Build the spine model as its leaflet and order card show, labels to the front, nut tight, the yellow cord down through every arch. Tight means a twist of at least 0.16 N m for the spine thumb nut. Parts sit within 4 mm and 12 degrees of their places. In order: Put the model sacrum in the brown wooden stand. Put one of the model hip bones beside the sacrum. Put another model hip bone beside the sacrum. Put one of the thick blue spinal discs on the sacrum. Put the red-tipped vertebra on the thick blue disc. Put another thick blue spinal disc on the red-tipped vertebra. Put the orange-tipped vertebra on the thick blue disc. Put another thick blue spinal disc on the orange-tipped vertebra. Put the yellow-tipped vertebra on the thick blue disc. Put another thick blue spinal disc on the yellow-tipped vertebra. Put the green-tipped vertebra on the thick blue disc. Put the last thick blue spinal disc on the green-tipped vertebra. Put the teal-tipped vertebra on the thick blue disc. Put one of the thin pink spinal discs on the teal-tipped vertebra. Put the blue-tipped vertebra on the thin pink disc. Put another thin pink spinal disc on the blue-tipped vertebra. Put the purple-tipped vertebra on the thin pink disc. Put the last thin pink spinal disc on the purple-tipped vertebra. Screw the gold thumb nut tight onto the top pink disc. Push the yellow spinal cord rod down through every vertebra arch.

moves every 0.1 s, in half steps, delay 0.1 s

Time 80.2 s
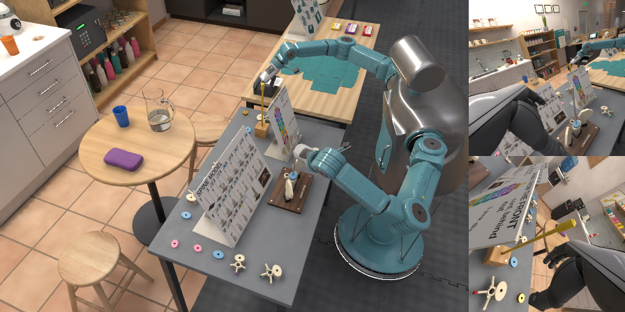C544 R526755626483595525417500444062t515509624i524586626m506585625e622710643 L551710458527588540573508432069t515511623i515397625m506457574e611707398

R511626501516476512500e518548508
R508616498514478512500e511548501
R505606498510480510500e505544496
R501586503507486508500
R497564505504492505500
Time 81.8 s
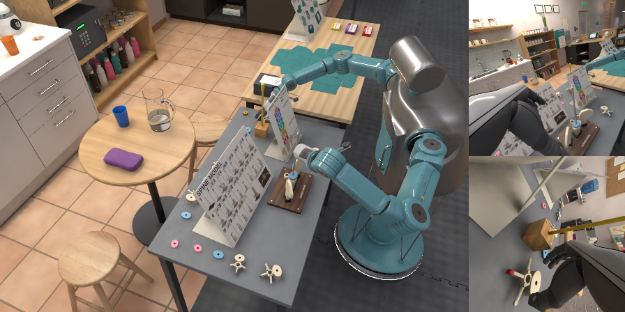C544 R526796629465588531433500426062t515508624i524585626m506585625e624729641 L551710458527588540573508432069t515511623i515397625m506457574e611708398

R486536513t500506500i500495500m500494500
R491524509t500511500i500490500m500489500
R497512505t500512500i500489500m500488500
Rt500501500i500500499m500499500
Rt500504499i500499499m500500499
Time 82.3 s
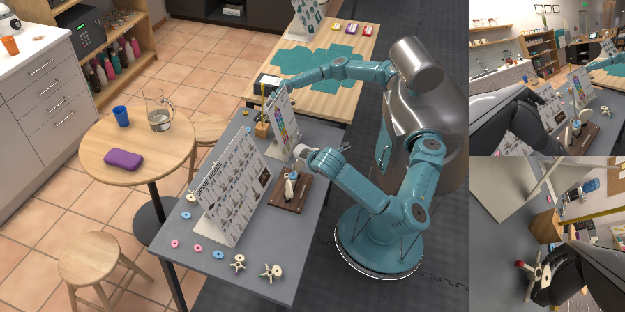C544 R523803631465588531433500426045t515517625i524577626m506575625e621735637 L551710458527588540573508432069t515511623i515397625m506457574e611708398

Rt501509499i499496500m500498499
Rt501512498i499494500m500495499
Ri499494499
Rt501512498i500491499m500494499
R498494499m500493499
R498482499t500512498m500494499
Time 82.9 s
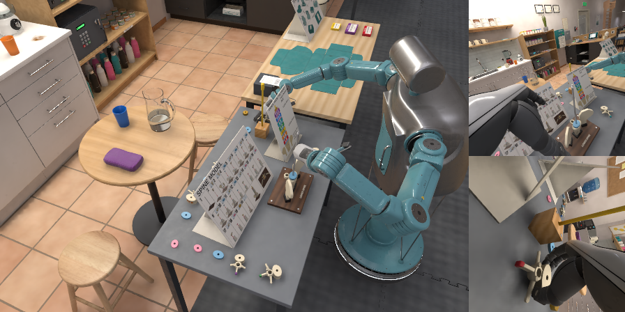C544 R523803631465588531433500426043t515519624i524578625m506575625e621735637 L551710458527588540573508432069t515511623i515397625m506457574e611708398

R497464501
R496444503498500499500
R489428503496500495500e493462508
R478418506491500491500e476460494
R472416509489504487500
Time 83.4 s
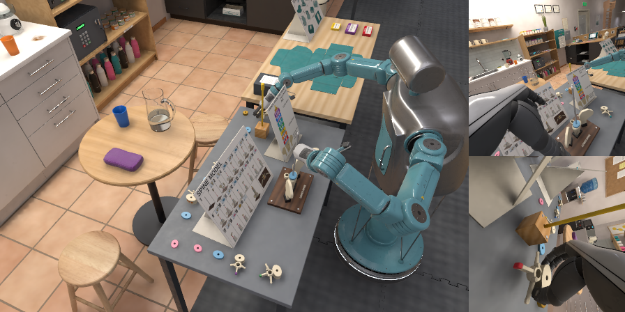C544 R522792632466589530433500426042t515519624i525577626m506574625e621729639 L551710458527588540573508432069t515511623i515397625m506457574e611708398

R477420508490512490500
R487416507493524492500
R501402507495540493500
R508386507497554494500
R513382505500560496500t502512498e512424511
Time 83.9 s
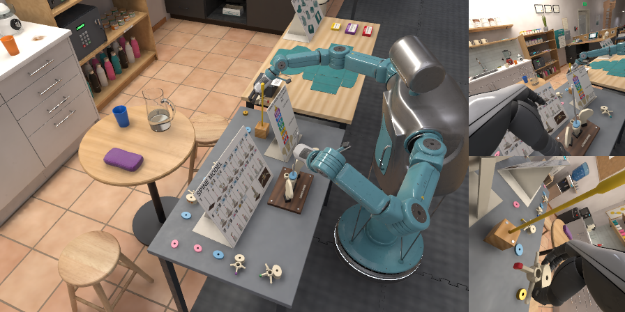C544 R518769634479594528421501439042t515519624i525577626m506574625e616717638 L551710458527588540573508432069t515511623i515397625m506457574e611708398

R518384505500564496500e503428502
R519386506500564496500e498434492
R520390505500564496500e492438482
R520390505502564497500
R520394505502562497500
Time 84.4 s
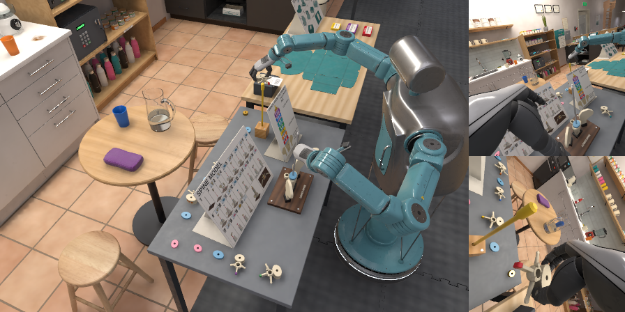C544 R523739636501594534400504491042t515519624i525577626m506574625e617699638 L551710458527588540573508432069t515511623i515397625m506457574e611708398

R520400505500560496500
R520408505500556496500
R518422501500548496500
R513440501500536496500
R509462500499524497500
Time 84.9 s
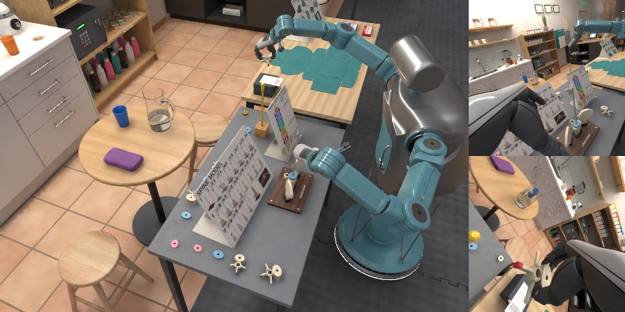C544 R530711637521594528411507545042t515519624i525577626m506574625e609684624 L551710458527588540573508432069t515511623i515397625m506457574e611707398

R506478501501514498500
hold
R500498500
R498500499500500500500
hold
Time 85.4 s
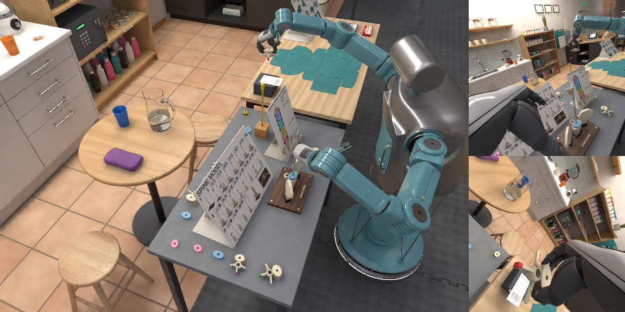C544 R531707637525593526415507553042t515519624i525577626m506574625e608682622 L551710458527588540573508432069t515511623i515397625m506457574e611707398

hold
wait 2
B500501499
B500504498
B500509496
R501500498 B500513493
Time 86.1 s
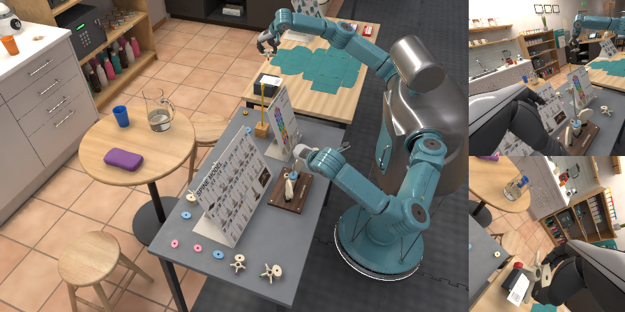C544 R532707637525593526416508553042t515519624i525577626m506574625e608682621 L551710458527588539573508432069t515511623i515397625m506457574e610707398

B500517490
B500521488
B500526486
B500530484
B500534482
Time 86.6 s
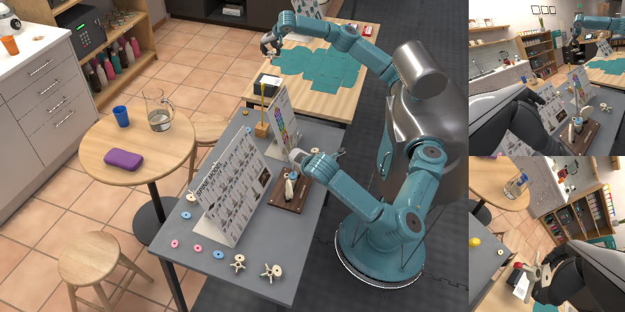C544 R536707631526593525419507558042t515519624i525577626m506574625e612683611 L546710451529588538569508428069t515511623i515397625m506457574e602707388

B500537480
B500541478
B500544476
B500548474
B500551472
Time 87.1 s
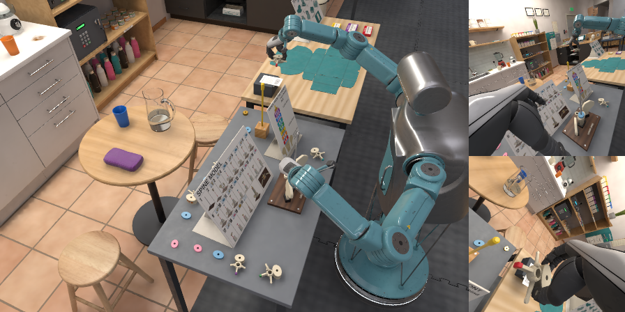C544 R542707622528593523423507564042t515519624i525577626m506574625e616683598 L538710442532588536563508423069t515511623i515397625m506457574e591707376

B501554470
B501557469
B501560468
B501562466
B501564465
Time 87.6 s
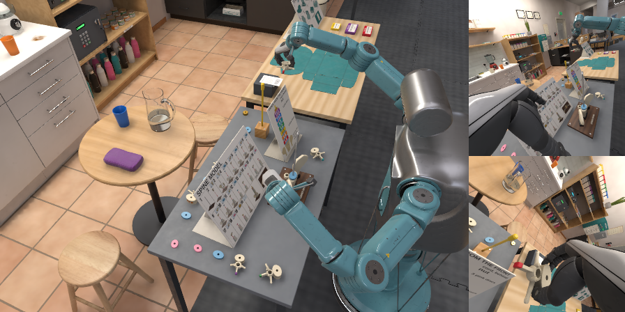C544 R550707606530593519431507572042t515519624i525577626m506574625e621683575 L524710428536588531554508416069t515511623i515397625m506457574e569707357

Rt502512498i498492498 B501566464
B501568463
B501570462
B501571461
B501572460
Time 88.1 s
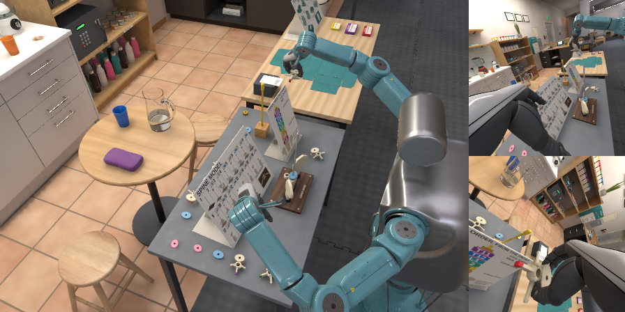C544 R558707587533593515443507582042t516518624i524577625m506574625e623683546 L506710415540588526541508409069t515511623i515397625m506457574e541707338

B501573460
B502573460
B502573460
B501574460
B501574460
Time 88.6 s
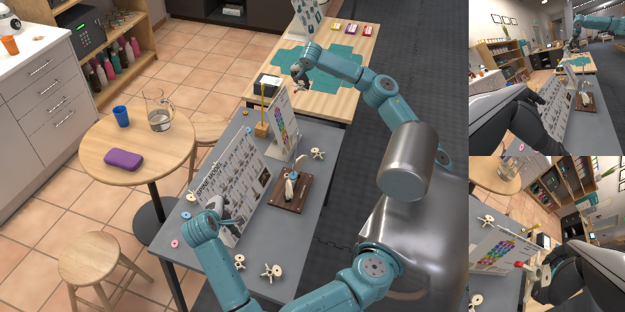C544 R562707566535593509456507590042t516518624i524577625m506574625e620683515 L484710403544588519526508404069t515511623i515397625m506457574e507707322

B501573460
B502572461
B502571462
B501569462
Rt500513498i499492499 B501568463
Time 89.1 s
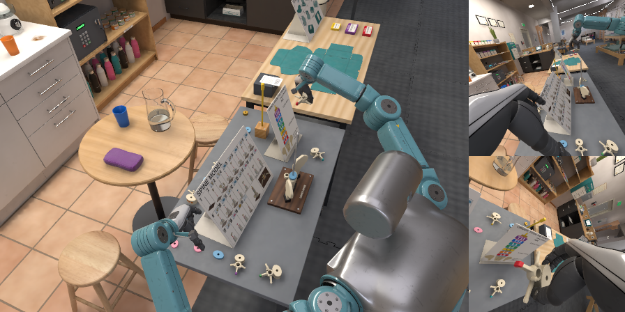C544 R563707544536593504470507595042t516518624i524577625m506574625e612683484 L461710395546588513511508401069t515511623i515397625m506457574e471707311

B501566464
B501564465
B501562466
B501560467
B500557469
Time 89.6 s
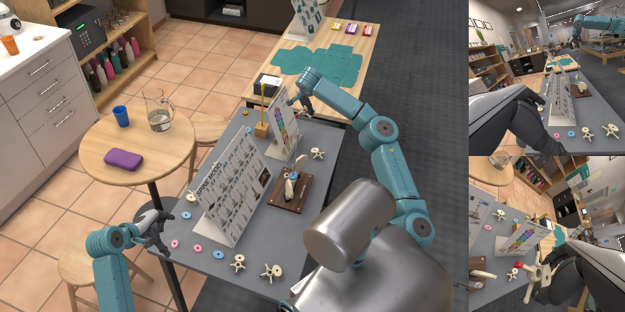C544 R561707524536593499484507598042t515518624i524577625m506574625e602683458 L440710391547588506498508400069t515511623i515397625m506457574e438707306

B500554470
B500552472
B500548474
B500545476
B501541477
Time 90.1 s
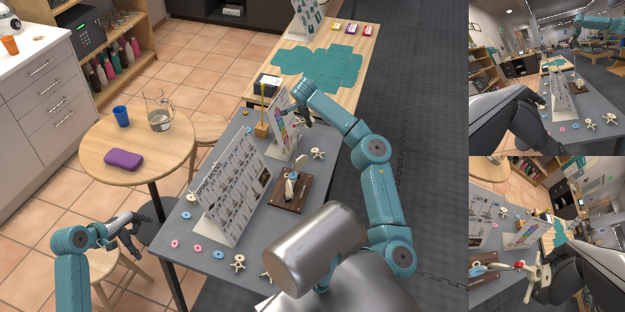C544 R557707507536593495495507600042t515518624i524577625m506574625e589683435 L421710389548588500486508401069t515511623i515397625m506457574e406707306

B500537479
B500533482
B500530484
B500526486
B500521488
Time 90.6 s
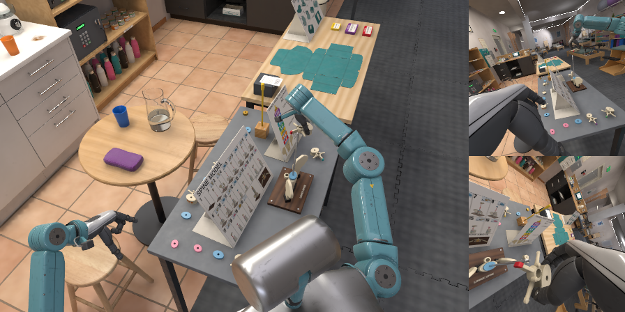C544 R555707499535593492502507600042t515518624i524577625m506574625e582683426 L411710390548588497479508402069t515511623i515397625m506457574e392707307

B500517491
B500513493
B500509495
hold
B502503498
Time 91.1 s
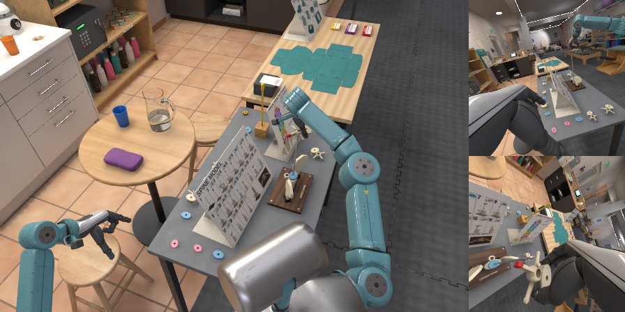C544 R553707495535593491505507600042t515518624i524577625m506574625e577683420 L407710390548588496477508403069t515511623i515397625m506457574e383707309

Rt500512498 B508509493
B516518487
B524526481
B531533475
B536538470
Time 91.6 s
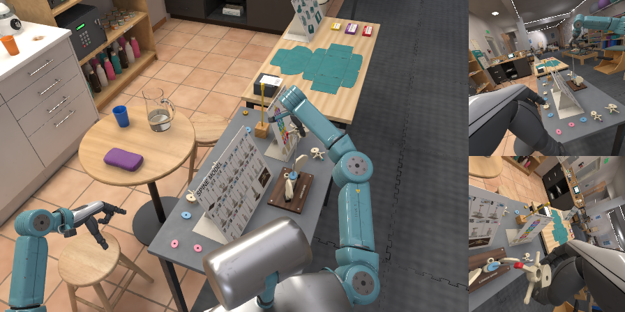C544 R551707498534593490509507599042t515518624i524577625m506574625e573683422 L400710400547588494472508404069t515511623i515397625m506457574e375707317

B540542467
B543545465
B545546464
B544545465
B541542467
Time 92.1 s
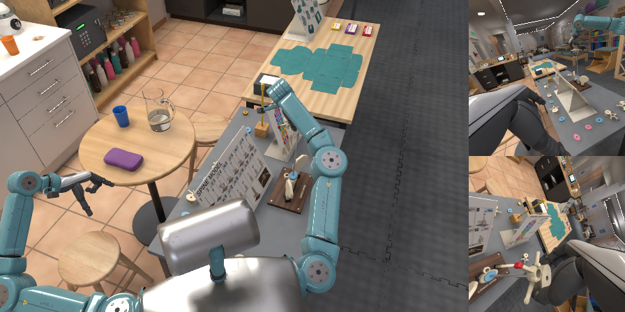C544 R545707506533593485522507597042t515518624i524577625m506574625e557683427 L382710429546588488460508409069t515511623i515397625m506457574e347707349

B537538470
B531533474
B525527479
B518519485
B510511492
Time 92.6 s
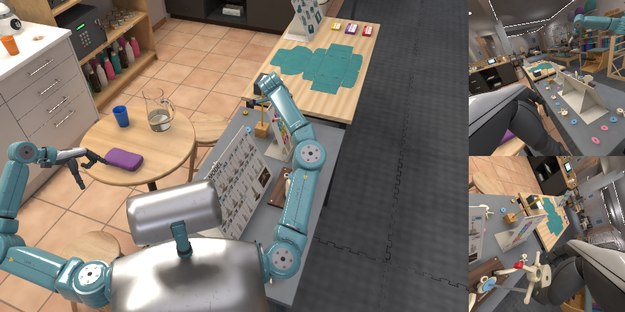C544 R541707513531593482532507594042t515518624i524577625m506574625e545683434 L371710453545588483451508413069t515511623i515397625m506457574e328707380

hold
hold
hold
hold
hold
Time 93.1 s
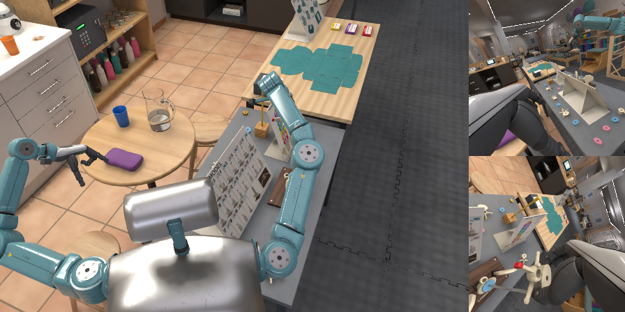C544 R541707513531593482533507594042t515518624i524577625m506574625e543682435 L371710455544588483450508414069t515511623i515397625m506457574e325707383

hold
hold
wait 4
R505502498501506498500
R513506498500514496500
R524514495500526491500
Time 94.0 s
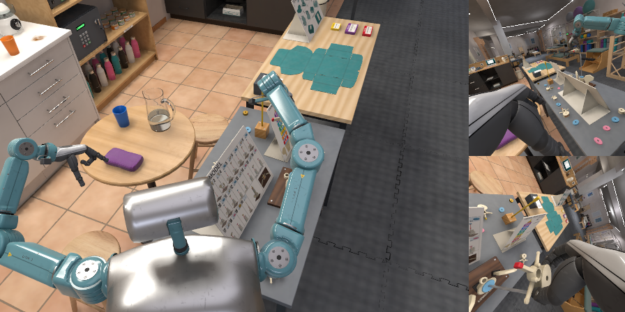C544 R542707514531593482535507594042t515518624i524577625m506574625e543683435 L371710455544588483450508414069t515511623i515397625m506457574e325707384

R530518492501536487500
R530518487501540487500
R523516483499540486500
R514514483498532487500
R506510485498524492500
